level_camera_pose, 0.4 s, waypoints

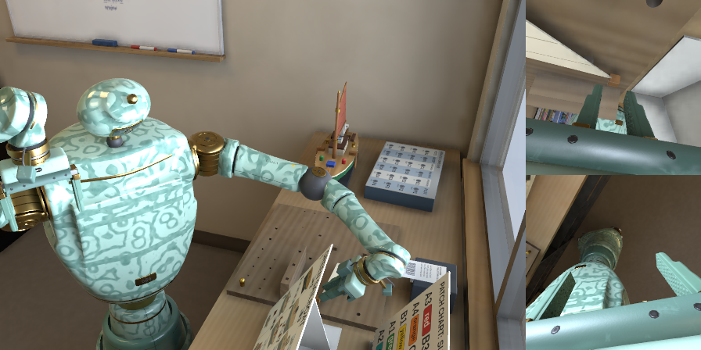R -416 522 760, 0 100 0, -85 0 -53, 110. L 157 896 936, -67 71 23, -33 0 -94, 30. Base. Camera 1800, 0 50 87, 100 1 0
R396630440500600500415500447110 L539724484433571523467500406030 B500500500

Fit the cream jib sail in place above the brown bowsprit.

L535728485433571523467500406030
